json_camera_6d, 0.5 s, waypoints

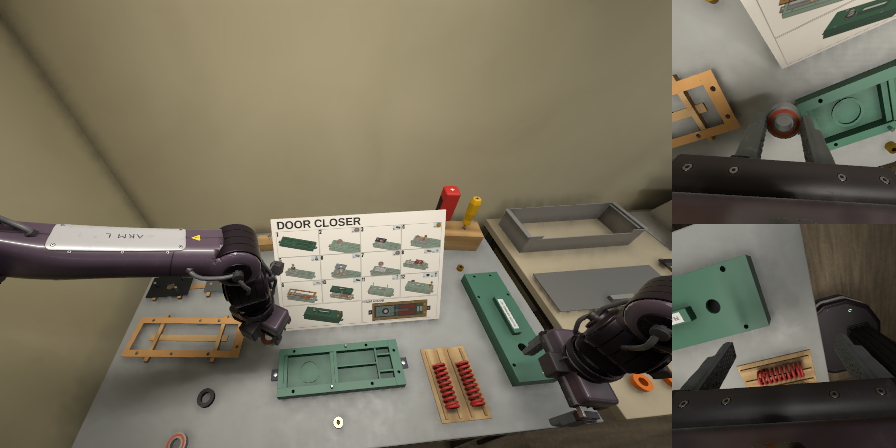R 401 308 518, 0 71 71, -9 70 -71, 110. L -152 251 608, 0 71 70, 92 28 -28, 36. Base. Head -5 44. Camera 696, 0 -71 -70
{"right": {"position": [0.401, 0.308, 0.518], "rotation": [0.996, 0.066, -0.066, -0.093, 0.702, -0.706], "gripper": 0.110}, "left": {"position": [-0.152, 0.251, 0.608], "rotation": [0.401, -0.645, 0.651, 0.916, 0.284, -0.283], "gripper": 0.036}, "base": [0.000, 0.000, 0.000], "head": [-0.083, 0.777]}

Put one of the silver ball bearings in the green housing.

{"right": {"position": [0.401, 0.308, 0.519], "rotation": [0.996, 0.067, -0.066, -0.094, 0.702, -0.706], "gripper": 0.110}, "left": {"position": [-0.080, 0.291, 0.590], "rotation": [0.415, -0.638, 0.648, 0.910, 0.295, -0.292], "gripper": 0.000}, "base": [0.000, 0.000, 0.000], "head": [-0.083, 0.777]}
